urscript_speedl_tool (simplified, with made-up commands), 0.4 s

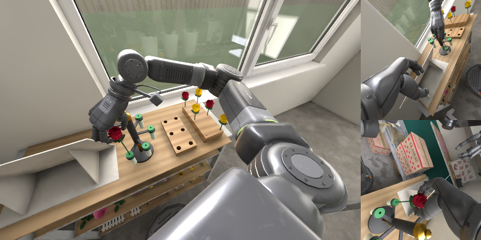R -211 317 240, -22 96 15, -57 -1 -82, 40, tips 15 19 124, 23 73 125, 6 74 125, -10 41 61, -22 40 55. L -428 188 10, 0 100 0, -17 0 -99, 46, tips 15 -16 124, 24 -77 125, 6 -78 125, -10 -40 66, -21 -39 59. Base. Head -35 47. Camera 590, 0 73 69, 100 0 0

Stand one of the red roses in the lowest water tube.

right: speedl(in_tool([0.018, 0.000, 0.047, 0.01, -0.03, 0.00]), a=5)
right: rq_move(190)
right: set_thumb([0.000, 0.000, 0.000])
right: set_index([0.000, 0.000, 0.000])
right: set_middle([0.000, 0.000, 0.000])
right: set_ring([0.000, 0.000, 0.000])
right: set_little([0.000, 0.000, 0.000])
left: speedl(in_tool([0.000, 0.000, 0.000, 0.00, 0.00, 0.00]), a=5)
left: rq_move(131)
left: set_thumb([0.000, 0.000, 0.000])
left: set_index([0.000, 0.000, 0.000])
left: set_middle([0.000, 0.000, 0.000])
left: set_ring([0.000, 0.000, 0.000])
left: set_little([0.000, 0.000, 0.000])
set_base([0.000, 0.000, 0.000])
set_head([0.00, 0.00])
